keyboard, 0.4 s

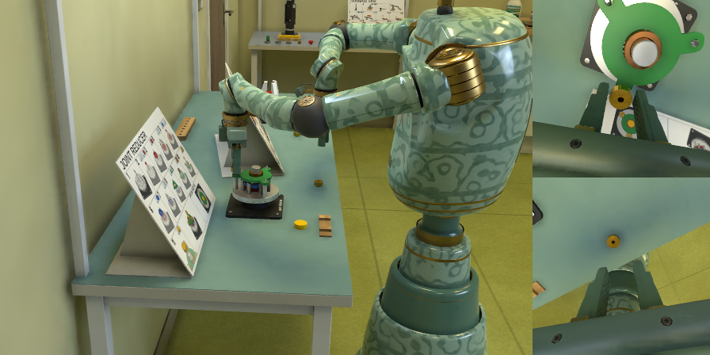R 175 578 1724, 0 100 1, 33 -1 95, 29. L -70 603 1563, 1 100 1, 11 1 -99, 30. Base. Camera 1538, 1 37 93, 100 -2 0

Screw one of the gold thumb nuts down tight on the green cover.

L> w1 q51 l1
